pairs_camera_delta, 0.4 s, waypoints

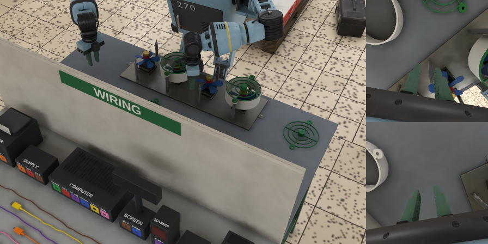R -395 -270 2036, 0 68 73, 70 -52 49, 26. L 36 -158 1917, 0 68 73, -10 -73 67, 26. Base. Camera 1445, 1 -69 -73

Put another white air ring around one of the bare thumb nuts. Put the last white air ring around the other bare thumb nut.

R: position x=-118 y=+75 z=-2 rotation rx=-0.3 ry=+15.4 rz=+16.4 | L: position x=-89 y=+125 z=-27 rotation rx=-0.3 ry=-16.5 rz=-17.2 | base forward=+0 left=+0 turn_left=+0.0
